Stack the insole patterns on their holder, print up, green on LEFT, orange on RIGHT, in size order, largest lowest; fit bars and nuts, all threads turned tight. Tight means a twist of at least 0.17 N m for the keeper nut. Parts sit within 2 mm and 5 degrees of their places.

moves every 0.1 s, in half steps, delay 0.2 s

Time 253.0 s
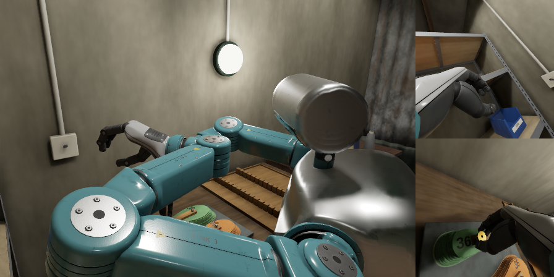C518 R467640455500600500507500600019t512529625i524563626m506562625e518574475 L451560394421555526558581504031t515476624i524430625m506430625e469558319

Rt501496500i500506500m500505500
Rt501497500i500504500m500506500
R500500500500476500500t501498500m500504500
R500500500500434500500t501500500e525480538
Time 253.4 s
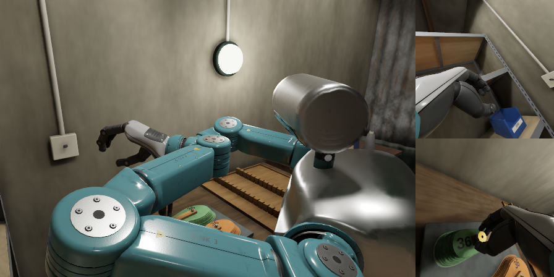C518 R467640455500600500507500600027t513525624i524568626m506567625e518574475 L451561394421555526558581504031t515476624i524430625m506430625e469558319

R501500501500404500500t501500500
R501500501500396500500e552476568
R500500500499394499500
R499500499499392499500e567486570
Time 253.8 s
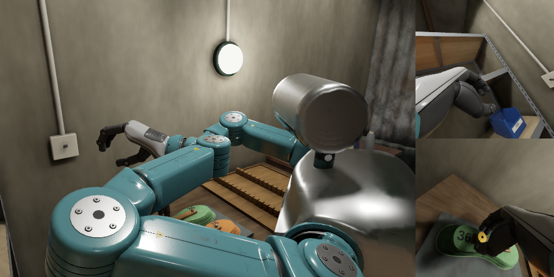C518 R467640455500600501449499586028t515525624i524568625m506569625e525570486 L451560394421555526558581504031t515476624i524430625m506430625e469558319

R500500500499394501500
R501500501499394501500
R500500500497400500500e558504546
R499500501499414499500e540484525
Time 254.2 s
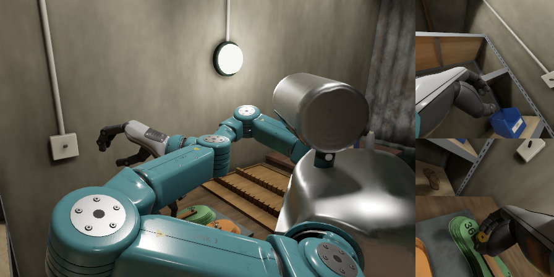C518 R467640455500600501403500524028t515525624i524568625m506569625e539569499 L451560394421555526558581504031t515476624i524430625m506430625e469558319

R499498501499424499500
R499498501499428501500
R497500503499432501500
R497500503500436500500e504542511
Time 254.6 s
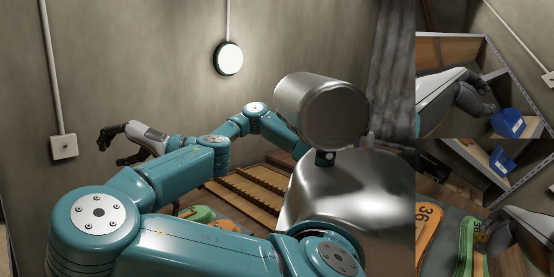C518 R467640454500600501406501465028t515525624i524568625m506569625e545567503 L451560394421555526558581504031t515476625i524430625m506430625e469558319

R499500499500432500500e496574510
R501500499500420500500e486592501
R501500501500412500500
R500502500500404500500
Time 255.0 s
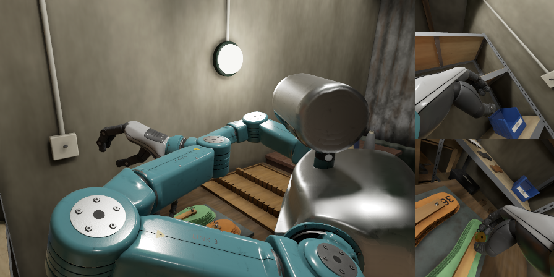C518 R467640455500600501435501424028t515525624i524568625m506569625e544580504 L451561394421555526558581504031t515476625i524430625m506430625e469558319

R499500499500396500500t500502500i500498500m500499500
R499500499500392500500t500505500i500495500m500496500
R500500497500396500500
R501500499500426500500t500504500i500495500m500496500
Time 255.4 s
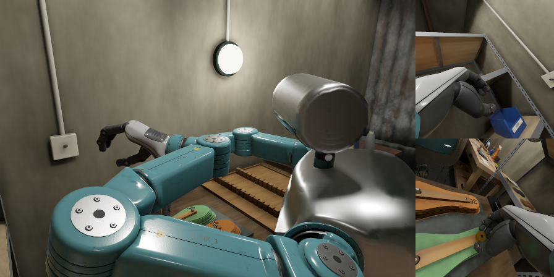C518 R467640455500600500504500400025t515527624i524566625m506567625e531588494 L451561394421555526558581504031t515476624i524430625m506430625e469558319

R500500500503464500500t500499500i500495500m500496500
R500500500504492501500i500495500m500496500
R500500500504510501500i499499500m500496500
R499502501503550500500m500495500e535492545
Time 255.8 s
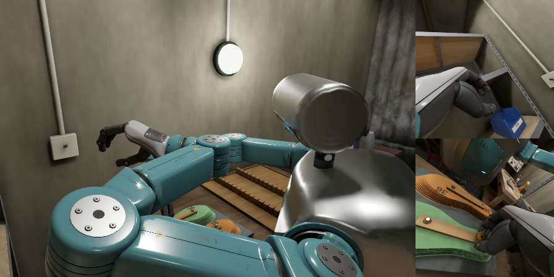C518 R467640454500600499537499407020t515527625i524561626m506562625e524589485 L451560394421555526558581504031t515476624i524430625m506430625e469558319

R497502503501590499500t501507499i499496499m500499499
R499500504500612500500t501512497i499492497m500498498
R500500503500614500500t502517496i499490497m500495497e585480573
R500498500499602501500t502515496i498490497m500493497e568460553
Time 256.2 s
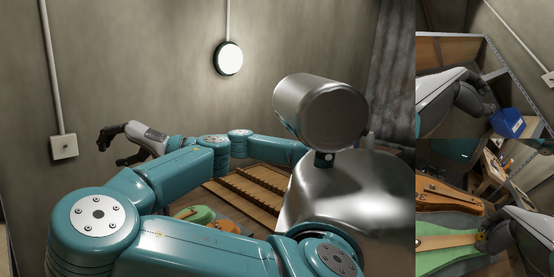C518 R467640455500600501483501402017t514529624i524561626m506561625e535588497 L451561394421555526558581504031t515476624i524430625m506430625e469558319

R500498500499590501500t503514496
R500498500499582501500
R500498500499576501500t504514496
R501498499499572501500
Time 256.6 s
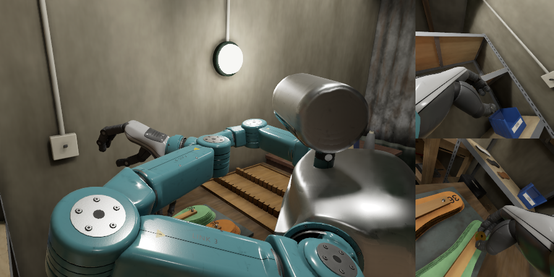C518 R467640455500600501424501435016t514530624i524561626m507560624e546579505 L451561394421555526558581504031t515476624i524430625m506430625e469558319

R501500499500572500500e499494499
R501500499500580500500
R501498499500590500500
R500498497500600500500
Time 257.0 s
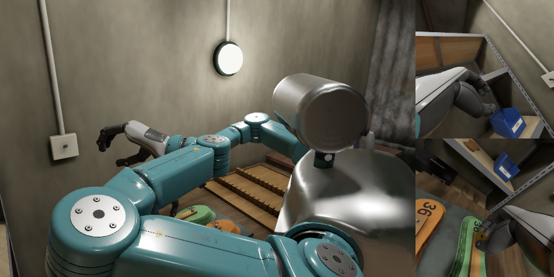C518 R467640455500600501401500484016t514530624i524561626m507560624e546577505 L451561394421555526558581504031t515476624i524430625m506430625e469558319

R500500497500608500500e438500456
R500498497500614500500
R499498499500616500500e423502430
R499498499501616499500
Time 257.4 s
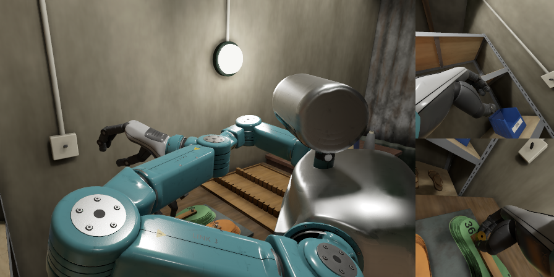C518 R467640455500600499418500557016t514529624i524561626m507560624e534578497 L451561395421555526558581504031t515476624i524430625m506430625e469558319

R500498497501616499500e433494416
R498500496501616499500t506516496m499495498e441472410
R498498496501616499500e449478412
R500498497501616499500e458488418
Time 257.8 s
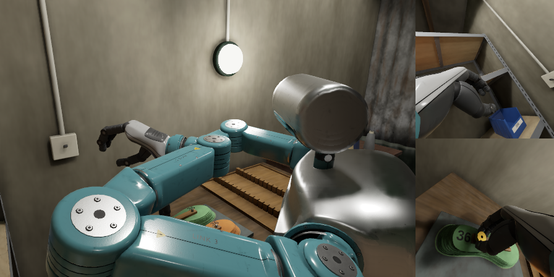C518 R467640455499600499488501599016t513529624i524560626m506560624e520576480 L451560394421555526558581504031t515476624i524430625m506430625e469558319

R499500499500616497500e465494421
R497498497501596499500t503508498i499495498m500497499e475498435
R497498497500556500500t500501500i500499500m500499500
R499498499500522500500t500499500i500501500m500501500
